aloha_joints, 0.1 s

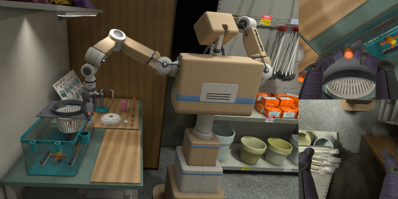R joints 155 -12 -144 65 -68 83 59, 390 -120 474, 0 0 -100, 0 100 0, 126, tips 0 -74 146, 0 74 147. L joints 158 61 48 95 68 22 67, -103 665 211, 3 3 -100, -86 50 -1, 18, tips 0 18 146, 0 -16 146. Torso joints 522. Base. Camera -1134 435 711, 93 -7 -37, -5 -100 7
[2.754, 1.068, 0.834, 1.665, 1.182, 0.383, 1.172, 0.14, 0.000, 0.018, 0.146, 0.000, -0.016, 0.146, 2.703, -0.206, -2.518, 1.128, -1.194, 1.456, 1.024, 1.00, 0.000, -0.074, 0.146, 0.000, 0.074, 0.147, 0.522, 0.000, 0.000, 0.000]

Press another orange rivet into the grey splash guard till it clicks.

[2.755, 1.068, 0.835, 1.664, 1.182, 0.383, 1.173, 0.18, 0.000, 0.020, 0.146, 0.000, -0.020, 0.146, 2.703, -0.207, -2.518, 1.127, -1.194, 1.456, 1.024, 1.00, 0.000, -0.074, 0.146, 0.000, 0.074, 0.147, 0.522, 0.000, 0.000, 0.000]
